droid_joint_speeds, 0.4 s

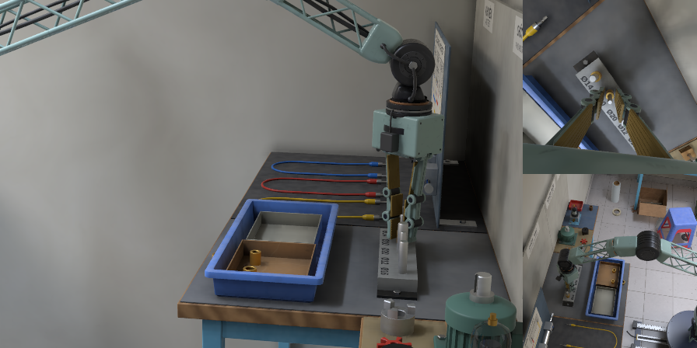R joints -1 63 57 0 60 -45, 1059 17 61, 0 0 -100, 72 -70 0, 27. Torso joints 162. Camera 974 -1686 609, -11 96 -25, 99 12 1

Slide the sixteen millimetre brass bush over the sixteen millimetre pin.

[0.00, -0.06, 0.00, 0.00, 0.06, 0.00, 0.85, 0.000]
